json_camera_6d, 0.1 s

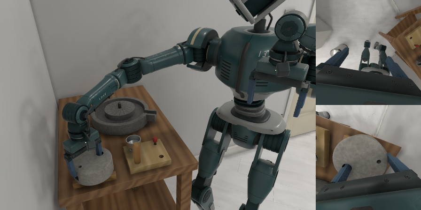R -248 207 859, 3 87 49, -62 40 -67, 100. L 310 0 664, 3 87 49, -79 -29 55, 110. Base. Camera 666, -3 -87 -49
{"right": {"position": [-0.248, 0.207, 0.859], "rotation": [0.782, 0.285, -0.555, -0.623, 0.398, -0.673], "gripper": 0.100}, "left": {"position": [0.310, 0.000, 0.664], "rotation": [-0.619, 0.399, -0.676, -0.785, -0.286, 0.549], "gripper": 0.110}, "base": [0.000, 0.000, 0.000]}

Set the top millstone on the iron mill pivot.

{"right": {"position": [-0.249, 0.200, 0.854], "rotation": [0.776, 0.285, -0.563, -0.630, 0.389, -0.672], "gripper": 0.090}, "left": {"position": [0.310, 0.000, 0.664], "rotation": [-0.619, 0.400, -0.676, -0.785, -0.286, 0.549], "gripper": 0.110}, "base": [0.000, 0.000, 0.000]}
